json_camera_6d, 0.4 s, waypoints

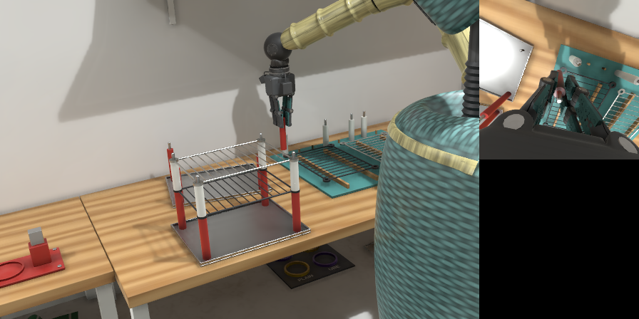R 135 -125 1689, 8 93 36, 91 -21 35, 15. Base. Camera 651, -8 -93 -36
{"arm": {"position": [0.135, -0.125, 1.689], "rotation": [-0.403, -0.299, 0.865, 0.911, -0.215, 0.351], "gripper": 0.015}, "base": [0.000, 0.000, 0.000]}

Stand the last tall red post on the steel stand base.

{"arm": {"position": [0.042, -0.110, 1.681], "rotation": [-0.404, -0.304, 0.863, 0.912, -0.211, 0.353], "gripper": 0.000}, "base": [0.000, 0.000, 0.000]}
